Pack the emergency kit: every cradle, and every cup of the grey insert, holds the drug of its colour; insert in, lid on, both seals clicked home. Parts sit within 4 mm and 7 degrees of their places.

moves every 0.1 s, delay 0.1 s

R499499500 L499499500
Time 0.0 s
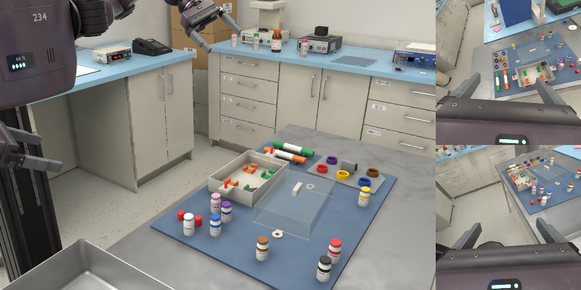C525 R416590427563551558562511423110e301573398 L506553532567558455430531435110e412536616

B504502500
B513506500
B525512500
R504501500 B536518499
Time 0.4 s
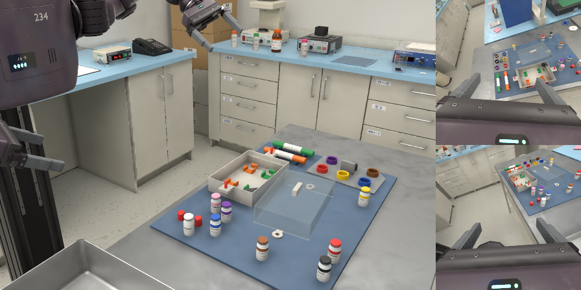C525 R420589426563551558562511423110e307573397 L510552531568558455430531435110e418536615

B545522499
B550524499
B551525500
L498499501 B548524500
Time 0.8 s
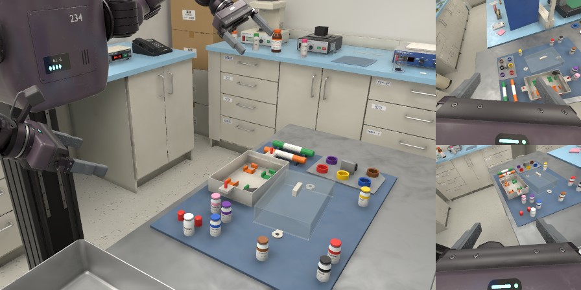C525 R445590422563551558562511422110e330573394 L535553527567559455430530436110e442536611

B542521499
B533516499
B522510500
B510505500
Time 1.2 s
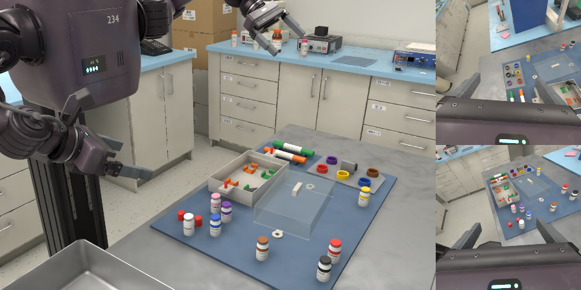C525 R462590420563552558562511422110e346573392 L553554525567559454430530436110e458536609

hold
hold
hold
hold
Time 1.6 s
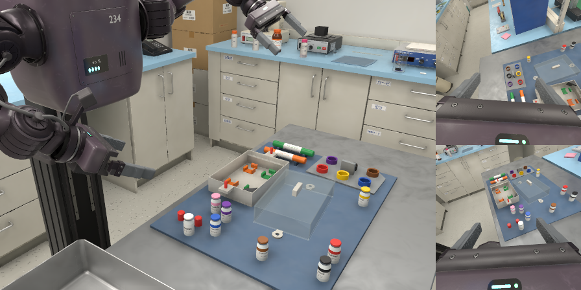C525 R461589420563551558562511422110e346573392 L551553525567558454430531436110e458536609

hold
hold
hold
hold
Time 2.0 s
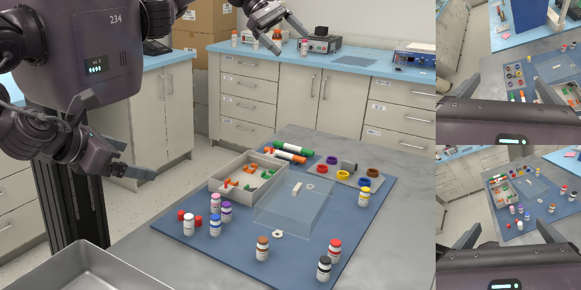C525 R462590420563551558562511422110e347573392 L553553524567559454430530436110e459536609

hold
L503513504501498504490
L508529507502496508461
L512541509503495511500
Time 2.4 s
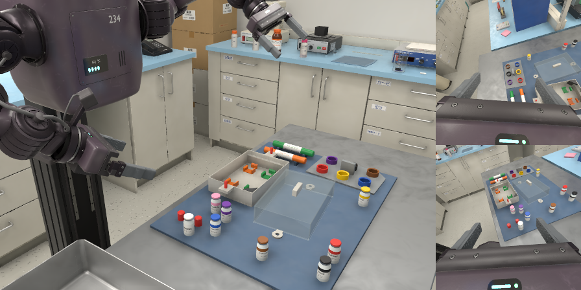C525 R462590420563551558562511422110e347573392 L554559526565563457430527434110e461534609

L511548511503494513460
L509551511504494513500e522494496
L507551510504494513460e525497495
L506551508504493514462e529499494
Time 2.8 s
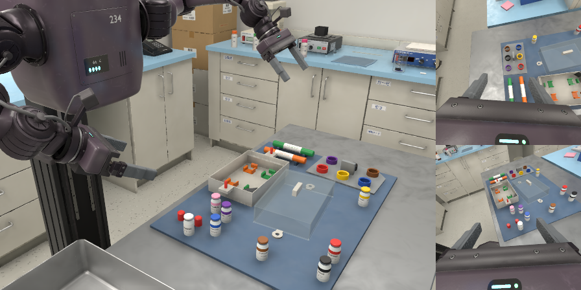C525 R462590420563551558562511422110e347573392 L558579530555576465431518430074e467532608

L504551507504493514500e530500492
L503551506504493513500e529501491
L501552505504493513500e529504490
L499551504503494514500
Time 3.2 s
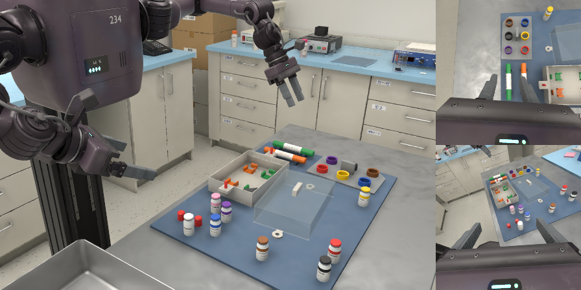C525 R462590420563551558562511422110e347573392 L561605533539589476437507423044e483532603

L498550503503494513500
L498544502503495510500
L498534501502497507500
L498518501
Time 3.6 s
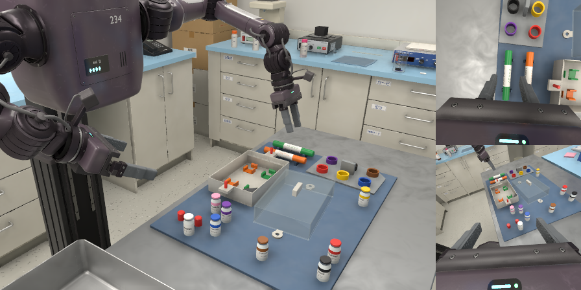C525 R462590420563551558562511422110e347573392 L561625534526595482442500419044e494535598

hold
hold
hold
hold
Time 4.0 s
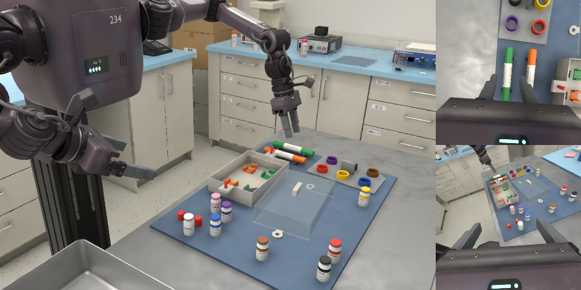C525 R462590420563551558562511422110e347573392 L560626534525595482442500419044e494535597

hold
L499499499
L499498499
hold
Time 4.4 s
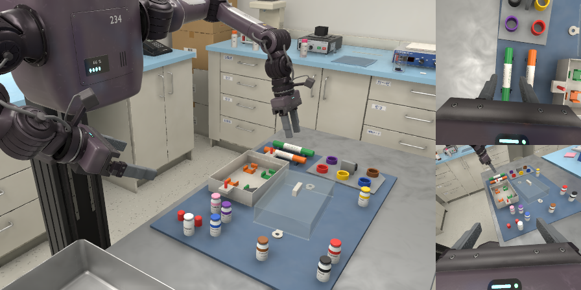C525 R462590420563551558562511422110e347573392 L560626534525595482442500419044e494535597

hold
hold
L501513500
L503525500501499500500
L502522500
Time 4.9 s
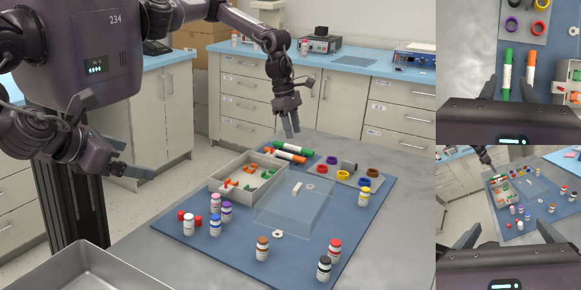C525 R462590420563551558562511422110e347573392 L561630534525595482442500419044e497536596

L500512500500500500489
L499509500
L498512500
L498511500
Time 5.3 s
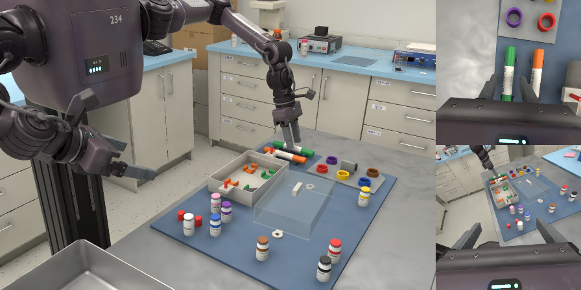C525 R462590420563551558562511422110e347573392 L562636533525595482442500418044e498538595

L499507500
hold
L499500500
L499499500500500500481
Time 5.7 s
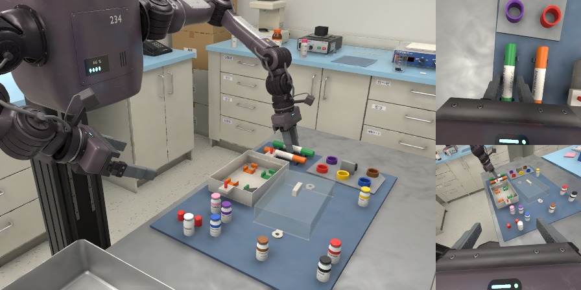C525 R462590420563551558562511422110e347573392 L562639534525595482442500418033e499538594

hold
hold
hold
L499497500
L499489500500497500500
